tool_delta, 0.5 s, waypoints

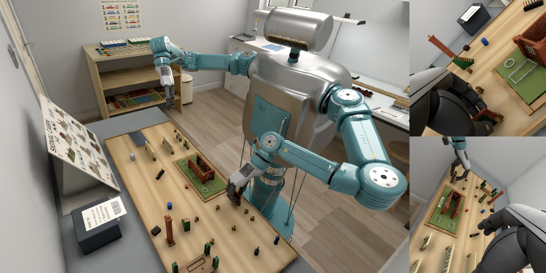R -132 447 864, 0 100 0, 23 0 -97, 96, tips 15 -12 123, 21 106 124, 4 106 125. L 138 625 519, 0 100 0, 84 0 54, 16, tips 15 -32 124, 21 -62 125, 5 -62 125. Base. Camera 680, 2 59 81, 100 -4 0

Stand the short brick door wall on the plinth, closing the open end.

R500500500 L500500500500500500486t500492500i500507500m500509500
